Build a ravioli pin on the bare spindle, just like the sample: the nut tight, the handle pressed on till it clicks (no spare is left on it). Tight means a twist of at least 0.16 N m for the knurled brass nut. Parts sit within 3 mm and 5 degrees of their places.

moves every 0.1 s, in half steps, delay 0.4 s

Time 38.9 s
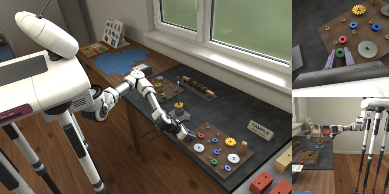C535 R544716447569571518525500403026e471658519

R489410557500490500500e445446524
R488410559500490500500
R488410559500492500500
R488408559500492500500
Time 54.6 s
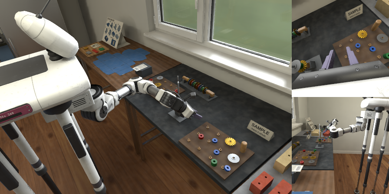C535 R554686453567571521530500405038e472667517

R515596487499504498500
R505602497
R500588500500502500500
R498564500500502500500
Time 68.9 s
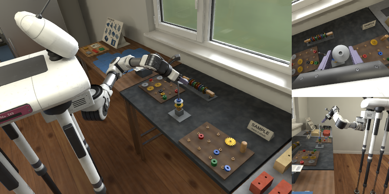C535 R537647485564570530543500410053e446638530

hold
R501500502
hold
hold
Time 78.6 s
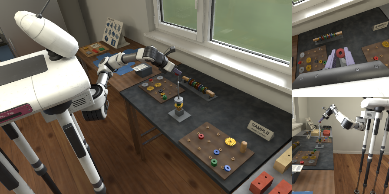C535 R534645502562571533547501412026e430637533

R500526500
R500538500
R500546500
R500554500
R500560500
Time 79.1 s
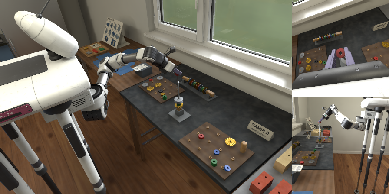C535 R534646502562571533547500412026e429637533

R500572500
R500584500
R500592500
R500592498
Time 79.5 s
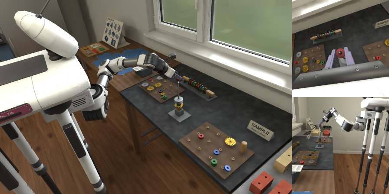C535 R534656502562571533547500412026e428642534

R499580498
R498564500
R500544500
R500528498
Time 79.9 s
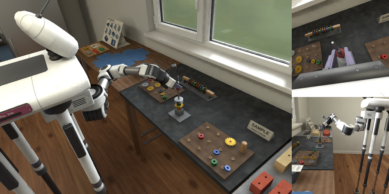C535 R534673502562571533547500412026e426652534

R500514498
R500504500
hold
hold
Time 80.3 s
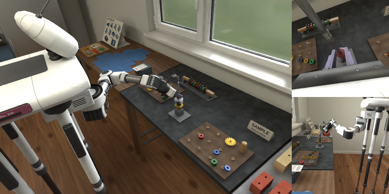C535 R534687502562571533547501412026e424660534

hold
R500500500500500500514
R500500500500500500511
hold
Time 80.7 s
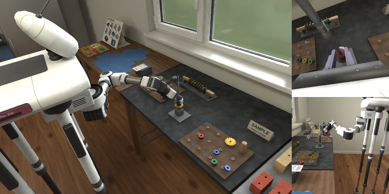C535 R534689502562571533547500412026e424661534

hold
R497498497
R480490489
R463482475500500500528
R463484446500504500500
R480494419500506500500
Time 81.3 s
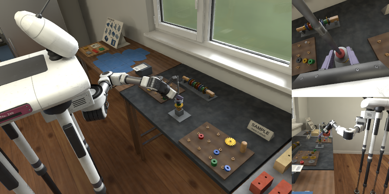C535 R534689502562571533547501412037e424661534

R515510407500508500500
R548522406500508500500
R571528414498510500500e618502480
R582530422498510500500
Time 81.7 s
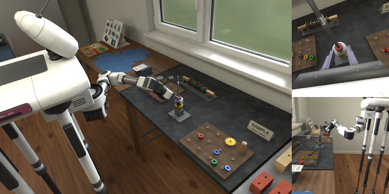C535 R528686496563571533546500411041e422660534

R586528428500510500500
R586528428500510500500
R588528430500510500500
R588528430500510500500
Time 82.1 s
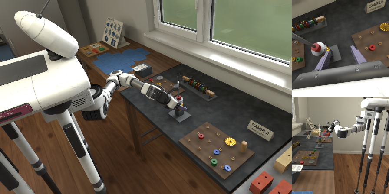C535 R536689477565571529540500409065e443660531

R588528430500512500500
R588528430500512500500
R588528430499510498500
R586528430499510498500
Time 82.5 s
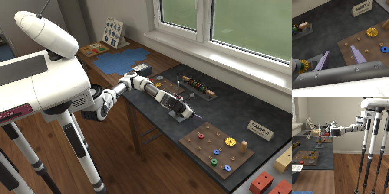C535 R554695462566571524534500406065e465662523

R583532433500510500500
R576536437500508500500
R556534451500506498500e537506453
R536526467500506498500
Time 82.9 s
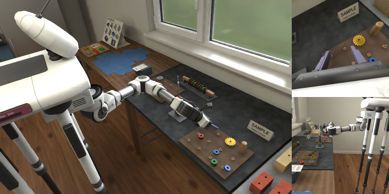C535 R573701447568571519527500404065e482664510

R520512486
hold
hold
hold
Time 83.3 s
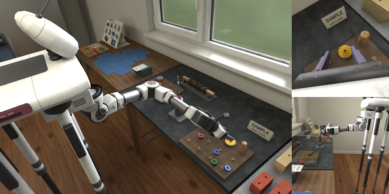C535 R588709433569571516522500402065e493667497

hold
R503520503
R507538504
R506544501
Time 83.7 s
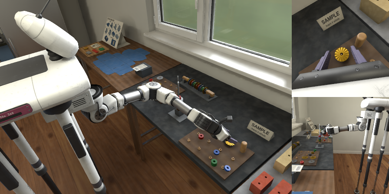C535 R590710431569571515520500402065e495667495

R502538500
R500522500
R500508500
hold
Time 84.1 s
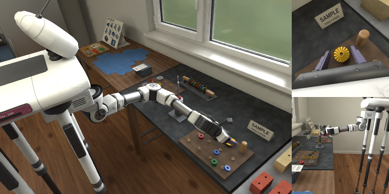C535 R591715432569571514520500402065e494669495

R500500500500500500484
hold
hold
hold
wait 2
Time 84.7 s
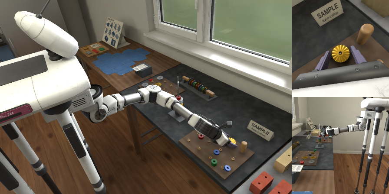C535 R591719432569571514520500402065e494672494

R500496500
R500476502500500500495
R497452503
R487428511500498500500
R474414523500496500500
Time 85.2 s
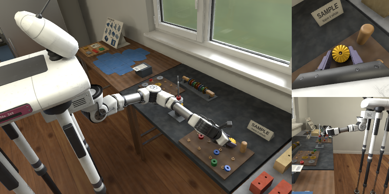C535 R591719432569571514520500402053e494672494

R456414539500494500500
R443424552500492502500
R438428557500492502500
R437428559500490500500
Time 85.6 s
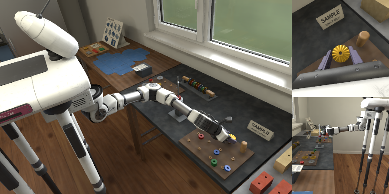C535 R590710433569570515521500402053e494668496

R437430559500490500500e454462547
R438430557500492500500e450460546
R438430557500492500500
R437430559500490502500
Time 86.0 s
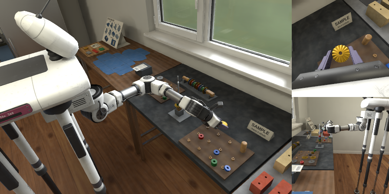C535 R579693443568571518525500403053e487660506

R437430559500490502500
R437428559502492500500
R437428559502492500500
R437430559500490500500
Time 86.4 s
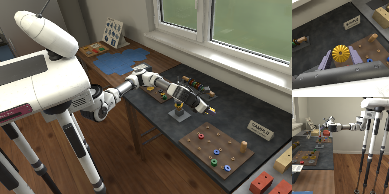C535 R566678455568570522531500405053e476653516

R437430559500490500500
R437432561500492502500e420446527
R442440573500492502500e407450528
R450452583500492500500
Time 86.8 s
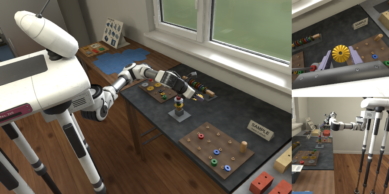C535 R553663467566570526537500407053e464646524

R464476592500492500500
R479496592500494500500
R489504575500496500500
R494506552
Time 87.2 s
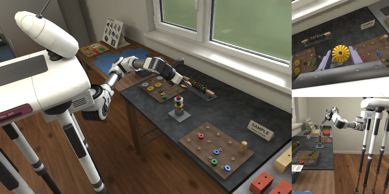C535 R540649481564571530542500409053e448638530

R498504526
hold
hold
hold
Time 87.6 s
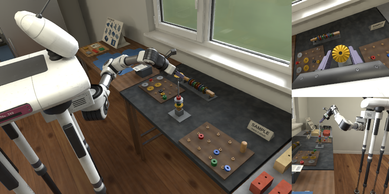C535 R535647499563571532546500411053e434641533

R500512500
R500526500
R500536500
R499540498
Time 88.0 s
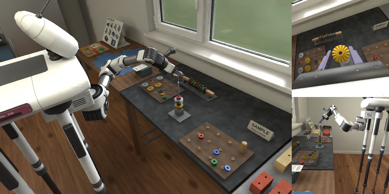C535 R534647502563571533546500411053e431642533

R500548500
R500556500
R500566500
R500574498
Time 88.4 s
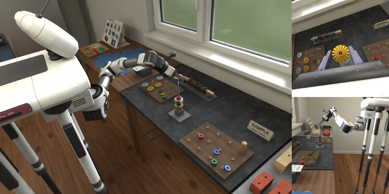C535 R534653502563571533546500411053e431645534

R500582500
R498584500
R498572500
R500556498
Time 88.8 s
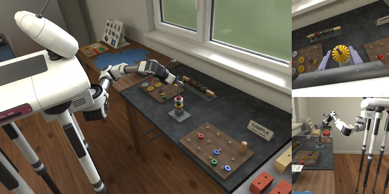C535 R534666502563571533546500411053e429652534

R500538500
R500526500
R500512500
hold
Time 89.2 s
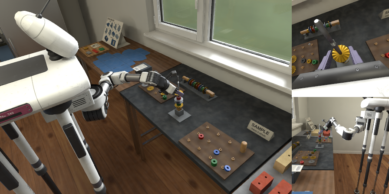C535 R534682502563571533546500411053e425662533

hold
R500500500500500500514
R500500500500500500509
hold
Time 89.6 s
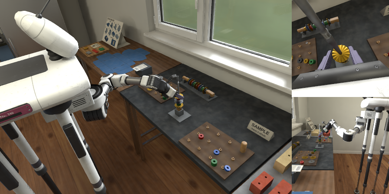C535 R534686502563571533546500411053e424665533

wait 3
R497498497
R480492489
R465484475500500500476
R462476450500502500500
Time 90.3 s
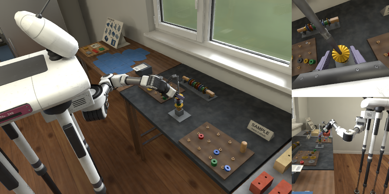C535 R534686502563571533546500411062e424665533

R474476424500506500500
R507486409500508500500
R537496402500510500500
R553500401500512502500
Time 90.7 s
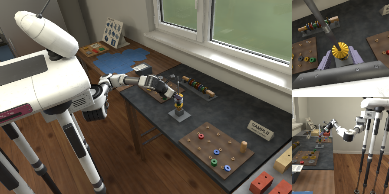C535 R531685500563571533546500411048e423665533

R555500402500512500500
R555498402500512500500
R555498404500510500500
R557500404498510500500
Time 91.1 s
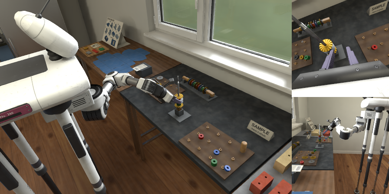C535 R531681482565570530541500409038e436661532

R557500404500512500500
R557498404500512500500
R559498405500510500500
R559498405498510500500
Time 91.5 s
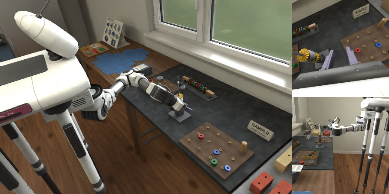C535 R542681461566571524534500406038e461658525

R557500404499512498500
R556512408500512498500
R550530415500512500500
R534562442500508500500
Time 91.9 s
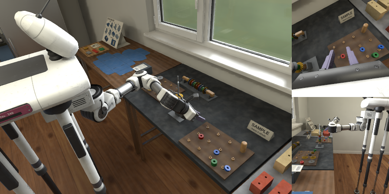C535 R555681441568571519527500404038e481656512

R516590473500506498500
R506602493
R500598500498502500500
R500578500498502500500
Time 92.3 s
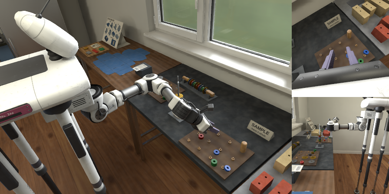C535 R566684421569571514519500402038e495656498

R500552500
R498526500500502500500
hold
hold
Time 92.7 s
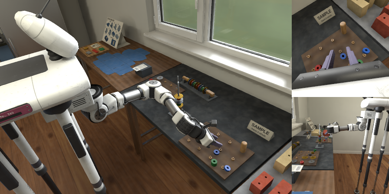C535 R568703418570571512517500401038e495666496

hold
R504518501
R507536504
R506544501
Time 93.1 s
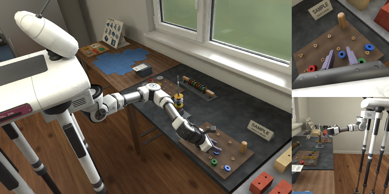C535 R568711418570571511515500401038e494669496

R504538501
R500524500
hold
hold
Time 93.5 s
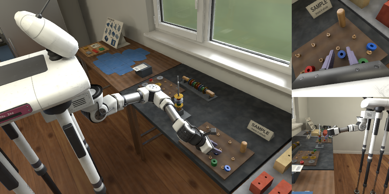C535 R569715418570571511515500401038e493671496

R500500500500500500484
hold
hold
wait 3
R500496500
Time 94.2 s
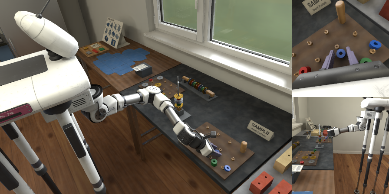C535 R569720418570571511515500401038e493674495

R500476500500500500494
R500452502e504472507
R493430515500498500500e500460516
R485416531500496500500e489458530
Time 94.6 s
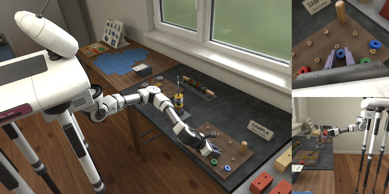C535 R569720418570571511515500401027e493674495

R476416552500494500500e476458542
R468422569500490500500
R466428576500490500500
R464430578500490500500
